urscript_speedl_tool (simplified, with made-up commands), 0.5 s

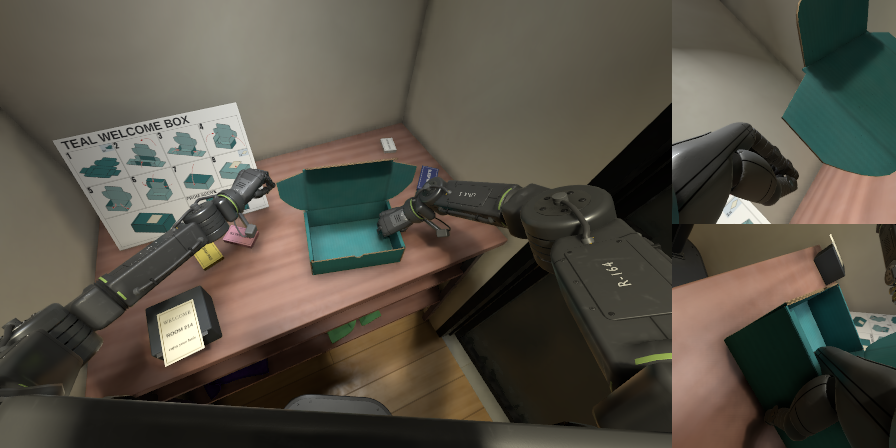R 148 670 447, 0 94 33, -95 10 -30, 3, tips 14 25 104, 17 41 103, 4 40 103, -10 38 101, -22 39 91. L -170 539 507, 30 74 60, -33 67 -66, 0, tips 12 -36 104, 18 -42 106, 3 -41 104, -11 -42 102, -23 -44 92. Base. Head 3 54. Camera 1505, 0 81 58, 100 0 0

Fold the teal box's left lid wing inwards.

right: speedl(in_tool([0.000, 0.000, 0.000, 0.00, 0.00, 0.00]), a=5)
right: rq_move(255)
right: set_thumb([0.000, 0.000, 0.000])
right: set_index([0.000, 0.000, 0.000])
right: set_middle([0.000, 0.000, 0.000])
right: set_ring([0.000, 0.000, 0.000])
right: set_little([0.000, 0.000, 0.000])
left: speedl(in_tool([0.004, 0.000, 0.002, 0.00, 0.00, 0.00]), a=5)
left: rq_move(255)
left: set_thumb([0.000, 0.000, 0.000])
left: set_index([0.000, 0.000, 0.000])
left: set_middle([0.000, -0.001, 0.002])
left: set_ring([0.000, 0.000, 0.000])
left: set_little([0.000, 0.000, 0.000])
set_base([0.000, 0.000, 0.000])
set_head([0.00, 0.00])
